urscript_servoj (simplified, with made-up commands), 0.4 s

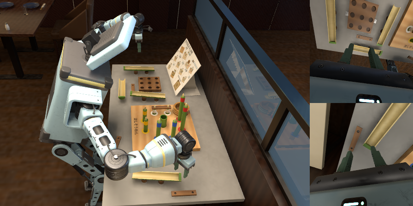R joints 94 76 -71 95 -97 92 -12, 463 -510 153, 2 -4 -100, -50 87 -5, 50. L joints 121 76 -73 110 102 -109 29, 411 415 318, 5 -6 -100, -13 -99 5, 42. Torso joints 441. Base. Camera 134 -1195 1193, 19 74 -64, 98 -21 5
right: servoj([1.6492, 1.3263, -1.2351, 1.6566, -1.6909, 1.6037, -0.2067])
right: rq_move(139)
left: servoj([2.1118, 1.3351, -1.2722, 1.9224, 1.7827, -1.8952, 0.5129])
left: rq_move(158)
set_torso([0.441])
set_base([0.000, 0.000, 0.0000])

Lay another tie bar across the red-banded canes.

right: servoj([1.6560, 1.3130, -1.3156, 1.5643, -1.6765, 1.5262, 0.0335])
left: servoj([2.1141, 1.3376, -1.2700, 1.9295, 1.7786, -1.8923, 0.5153])
set_base([0.000, 0.000, 0.0002])
